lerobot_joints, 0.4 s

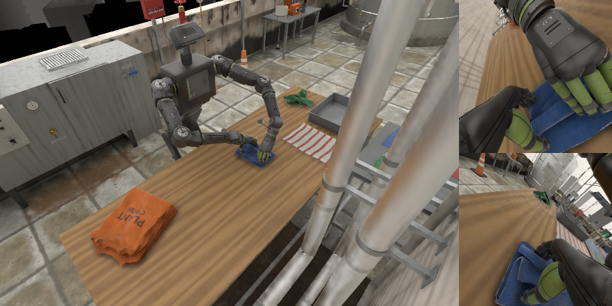R joints 67 20 -95 84 96 -36 -41, 430 76 34, 1 14 -99, -3 99 14, 79, tips 15 0 124, 21 94 126, 4 94 125, -13 95 122, -28 95 107. L joints 74 24 -95 60 108 -55 -58, 557 97 39, 0 14 -99, -9 99 14, 80, tips 14 1 124, 21 -94 125, 4 -94 125, -13 -94 122, -27 -94 107. Torso joints 461. Base. Camera 1228 -813 1113, -54 49 -68, 70 71 -4
{"right_j1.pos": 66.8, "right_j2.pos": 19.8, "right_j3.pos": -95.4, "right_j4.pos": 84.0, "right_j5.pos": 96.3, "right_j6.pos": -35.5, "right_j7.pos": -40.5, "right_grip.pos": 83, "right_thumb_x.pos": 15.0, "right_thumb_y.pos": -0.5, "right_thumb_z.pos": 124.2, "right_index_x.pos": 21.2, "right_index_y.pos": 93.9, "right_index_z.pos": 125.6, "right_middle_x.pos": 3.8, "right_middle_y.pos": 94.1, "right_middle_z.pos": 125.5, "right_ring_x.pos": -12.8, "right_ring_y.pos": 94.7, "right_ring_z.pos": 121.7, "right_little_x.pos": -28.0, "right_little_y.pos": 95.5, "right_little_z.pos": 106.9, "left_j1.pos": 74.3, "left_j2.pos": 23.9, "left_j3.pos": -94.9, "left_j4.pos": 60.2, "left_j5.pos": 107.7, "left_j6.pos": -54.6, "left_j7.pos": -58.1, "left_grip.pos": 83, "left_thumb_x.pos": 14.5, "left_thumb_y.pos": 0.5, "left_thumb_z.pos": 124.4, "left_index_x.pos": 21.4, "left_index_y.pos": -94.1, "left_index_z.pos": 125.4, "left_middle_x.pos": 3.8, "left_middle_y.pos": -94.1, "left_middle_z.pos": 125.1, "left_ring_x.pos": -12.9, "left_ring_y.pos": -94.3, "left_ring_z.pos": 121.9, "left_little_x.pos": -27.4, "left_little_y.pos": -94.4, "left_little_z.pos": 107.3, "t1.pos": 460.8, "forward.pos": 0.0, "left.pos": 0.0, "turn_left.pos": 0.0}

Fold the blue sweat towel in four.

{"right_j1.pos": 66.5, "right_j2.pos": 16.9, "right_j3.pos": -95.3, "right_j4.pos": 81.8, "right_j5.pos": 95.5, "right_j6.pos": -35.3, "right_j7.pos": -39.4, "right_grip.pos": 82, "right_thumb_x.pos": 15.1, "right_thumb_y.pos": 0.9, "right_thumb_z.pos": 124.4, "right_index_x.pos": 21.2, "right_index_y.pos": 93.9, "right_index_z.pos": 125.6, "right_middle_x.pos": 3.8, "right_middle_y.pos": 94.3, "right_middle_z.pos": 125.5, "right_ring_x.pos": -12.8, "right_ring_y.pos": 94.7, "right_ring_z.pos": 121.7, "right_little_x.pos": -27.6, "right_little_y.pos": 95.0, "right_little_z.pos": 107.5, "left_j1.pos": 73.8, "left_j2.pos": 25.8, "left_j3.pos": -94.1, "left_j4.pos": 60.5, "left_j5.pos": 107.9, "left_j6.pos": -55.3, "left_j7.pos": -59.7, "left_grip.pos": 83, "left_thumb_x.pos": 14.6, "left_thumb_y.pos": -0.1, "left_thumb_z.pos": 124.4, "left_index_x.pos": 21.4, "left_index_y.pos": -93.8, "left_index_z.pos": 125.4, "left_middle_x.pos": 3.8, "left_middle_y.pos": -93.8, "left_middle_z.pos": 125.2, "left_ring_x.pos": -12.9, "left_ring_y.pos": -94.5, "left_ring_z.pos": 121.9, "left_little_x.pos": -27.6, "left_little_y.pos": -95.6, "left_little_z.pos": 107.1, "t1.pos": 460.7, "forward.pos": 0.0, "left.pos": 0.0, "turn_left.pos": 0.0}
